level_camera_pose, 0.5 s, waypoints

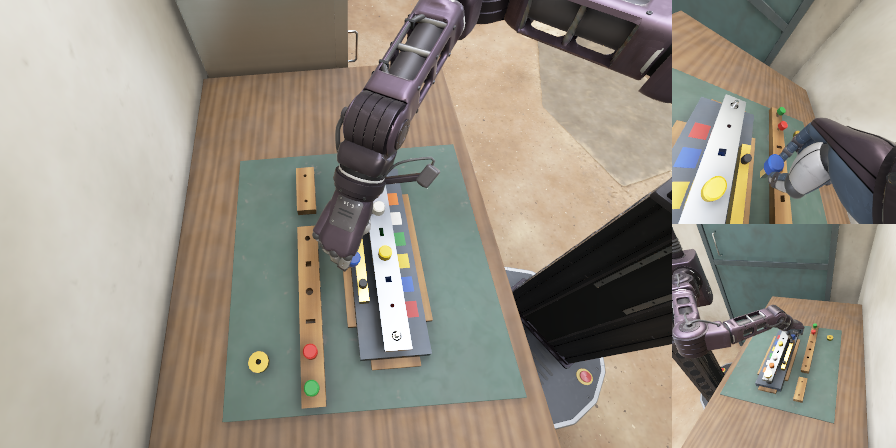R 4 484 197, 0 100 0, -45 0 -90, 7, tips 13 25 104, 13 52 105, 6 38 53, -8 35 48, -18 35 43. Base. Camera 599, -3 89 46, 100 3 0
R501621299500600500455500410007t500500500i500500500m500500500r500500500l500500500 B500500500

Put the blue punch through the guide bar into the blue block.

R516621294500600499455500410000t501510497i501489497m500500499r499501499
